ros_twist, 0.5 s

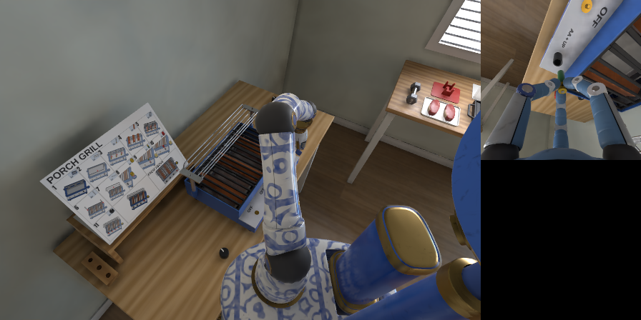R -35 -537 188, 0 -23 -97, 87 -49 11, 9, tips 0 -9 146, 11 7 146, -12 7 146. Base. Camera 193 227 1020, -1 -63 -77, -100 -2 3

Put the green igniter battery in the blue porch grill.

twist: {linear: {x: -0.006, y: -0.004, z: -0.010}, angular: {x: 0.01, y: 0.00, z: 0.00}}
gripper: {position: 0.000}
thumb: {thumb_x: 0.000, thumb_y: 0.000, thumb_z: 0.000}
index: {index_x: 0.000, index_y: 0.000, index_z: 0.000}
middle: {middle_x: 0.000, middle_y: 0.000, middle_z: 0.000}
cmd_vel: {linear: {x: 0.000, y: 0.000}, angular: {z: 0.000}}
